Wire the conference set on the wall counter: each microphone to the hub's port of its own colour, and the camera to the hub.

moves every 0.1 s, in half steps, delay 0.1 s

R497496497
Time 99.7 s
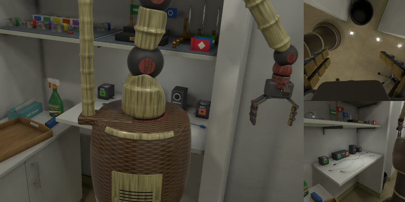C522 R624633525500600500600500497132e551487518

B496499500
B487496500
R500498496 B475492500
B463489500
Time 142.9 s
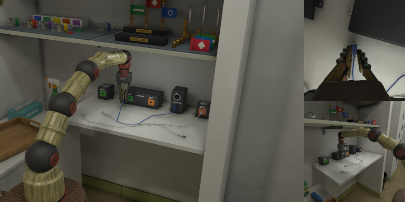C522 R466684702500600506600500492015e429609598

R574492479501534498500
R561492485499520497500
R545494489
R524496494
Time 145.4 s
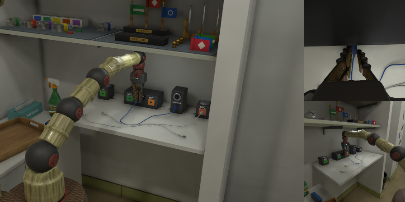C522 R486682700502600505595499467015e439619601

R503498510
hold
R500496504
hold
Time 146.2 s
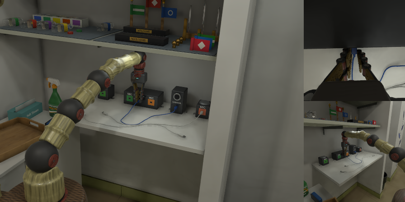C522 R487683701502600506595500468015e440622603

hold
hold
R498496495500500500510
hold
hold
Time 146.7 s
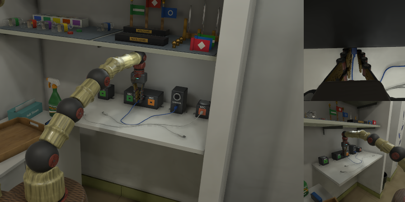C522 R487683701502600506595500468015e440620602

hold
R497496497
hold
R495490492500500500509
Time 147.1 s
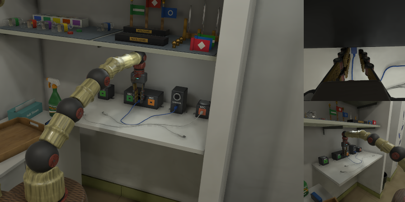C522 R487682701502600506595500468025e440619602

R492476482
R477472481500492500500
R456482486501480498500
R437500498501470498500
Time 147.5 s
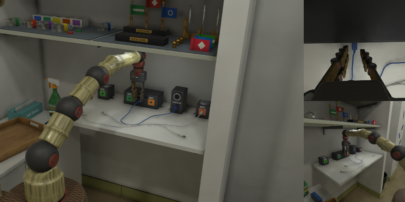C522 R485679699502600506595500470034e438615599

R429510512500462500500
R429522512500460500500
R434532499502462501500
R438530477502462501500
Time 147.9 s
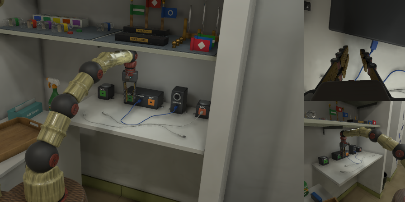C522 R471682701501600507600500495034e431610598

R441524458502460501500
R444518445502458501500
R446508435502454501500
R448498429502452501500
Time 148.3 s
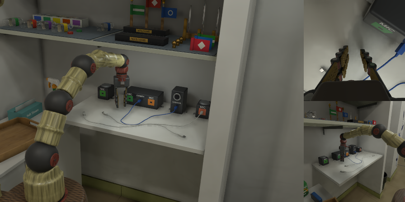C522 R458688693499600508597499525034e424600589

R451492426499452502500
R455490427499454502500
R459488433499458502500
R464486442499468502500
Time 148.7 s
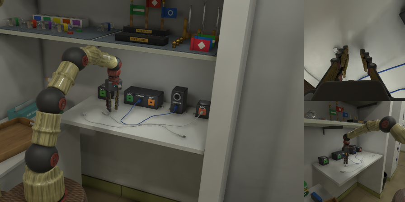C522 R446688676495600508580499560034e417587573

R471490453499482502500
R480494469
R491496484
hold
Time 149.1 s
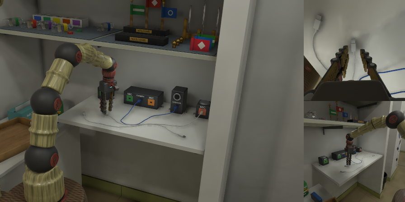C522 R441686668494600508572499569034e415583567

hold
hold
R501496498500498500500
R501498498500498500491
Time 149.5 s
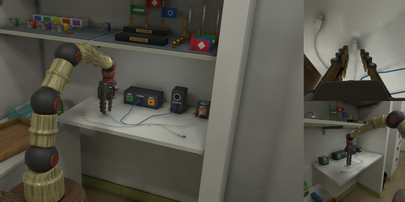C522 R441687668493600507572500569034e415583567

R500504500500500500500
R499510502
R500514500
R501516498
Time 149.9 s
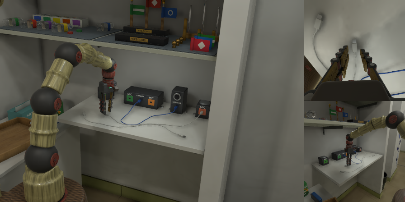C522 R441688668493600507572500570030e415584569

R501514498
R501508498
R501502498
hold
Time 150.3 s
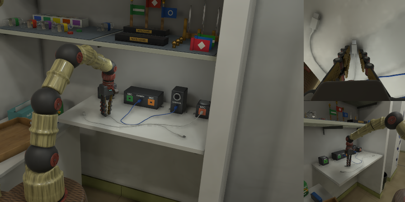C522 R441692668493600507572500570025e415585569

hold
R501496498500500500475
hold
hold
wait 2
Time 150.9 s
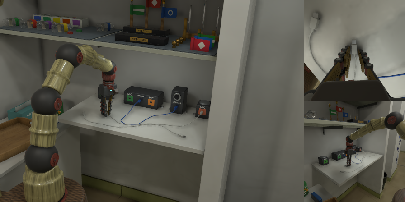C522 R441692668493600507572500570016e415585569

hold
hold
hold
hold
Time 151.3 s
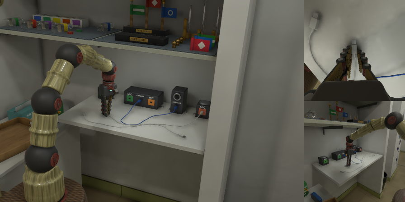C522 R441692668493600507572500570015e415585569

hold
hold
hold
R503496499
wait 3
R502484494500502500500
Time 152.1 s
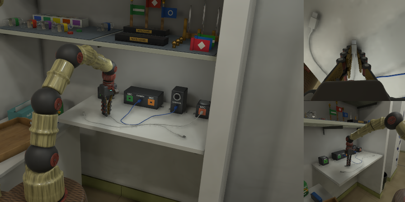C522 R441692668493600507572500570015e416585570

R509470486500508500500
R531468464502520501500
R551476444500534500500
R570484439500542500500
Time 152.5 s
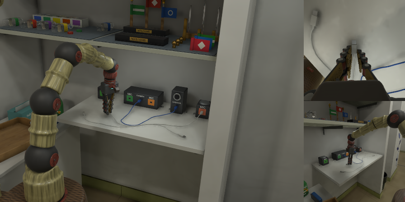C522 R447687662494599508581500559015e416581563

R581486449500544500500
R588490471498544499500
R591490492498542499500
R591492513498544499500
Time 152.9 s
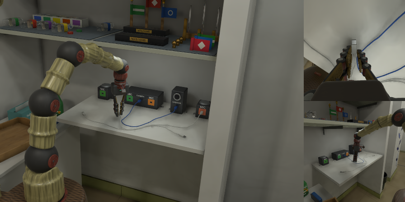C522 R466684655497599510596500530015e422581560

R587494529500544500500
R578500542501542498500
R570506552501540498500
R561514555501538498500
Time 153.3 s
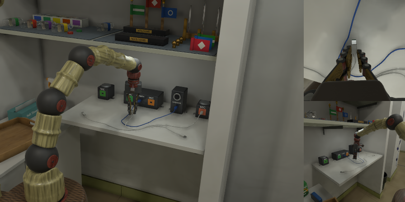C522 R483685664499600509600501498015e431588570

R553518558501538498500
R551508564501538498500
R552494571503536497500
R546480571503522497500
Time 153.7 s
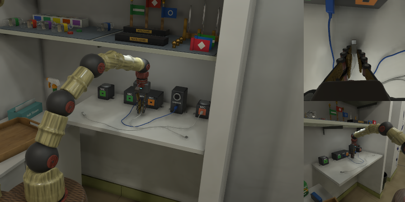C522 R494687676502600508596500474015e437597580

R538470564
R525470548
R516478532
R506486513
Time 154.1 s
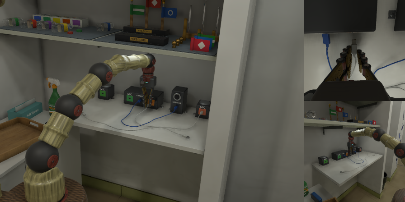C522 R502683689503600509594500467015e444609591

R499492502500500500500
R497494497
hold
hold
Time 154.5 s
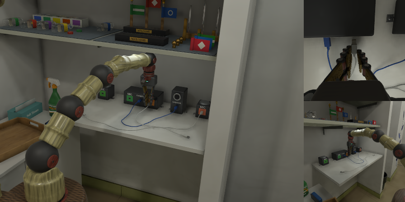C522 R502682690503600509594500467015e445612593

hold
R496496499
hold
hold
R496498499
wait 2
R499496504
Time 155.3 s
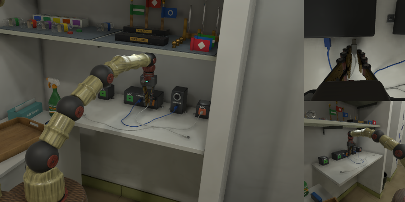C522 R502682690503600509594500467015e445613593

R501496509
R503498510
R503498510
R501496509
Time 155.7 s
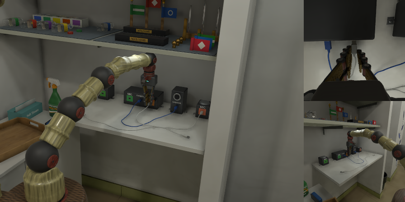C522 R503682692503600509594500467015e446615595

R501494509
R501494509
R501494509503500499500
R502494511
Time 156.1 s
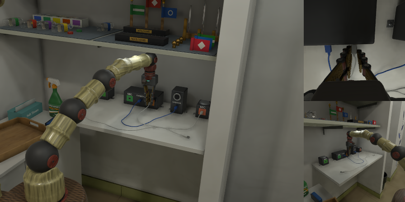C522 R504682694503600508594500467015e448620598

R501494513
R501496509
R500496506
hold
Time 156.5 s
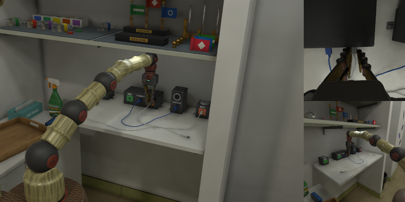C522 R504682695503600508594500467015e448623600

hold
R497496501
R495496496
R496496494
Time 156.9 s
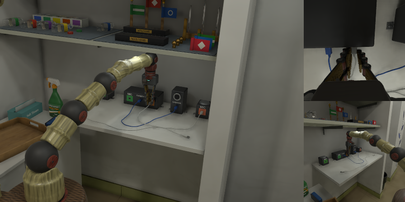C522 R504682695503600509595500467015e448621599

hold
hold
hold
hold
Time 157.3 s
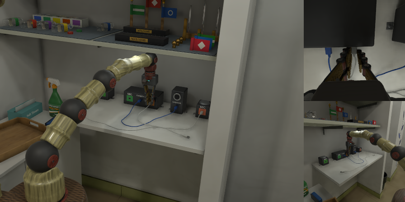C522 R504682695503599509595500467015e448620598

R494494493
hold
hold
R494494493500500500510
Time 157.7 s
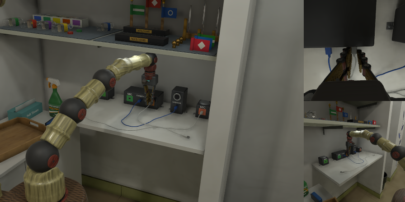C522 R504682695504599510594500467015e447619597

hold
hold
hold
hold
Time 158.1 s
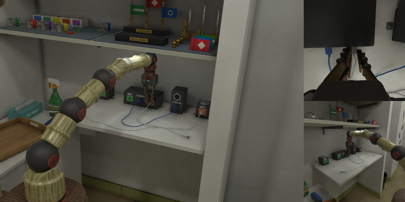C522 R504682695504599510594500467016e447618597

R496494494
hold
hold
R497496497500500500509
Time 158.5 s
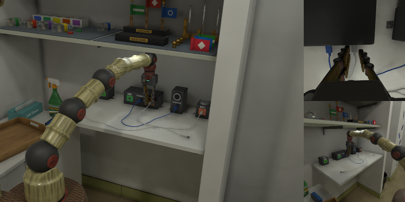C522 R504682694504599510594500467025e447618597

R492482486
R484470479500498500500
R458474486500492500500
R427492500500484500500
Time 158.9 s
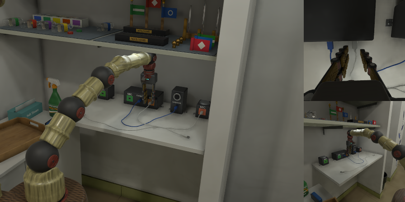C522 R502678692503599510595500468034e446615595

R404500522500478500500
R399500537500474500500
R407508536500476500500
R417520526500480500500
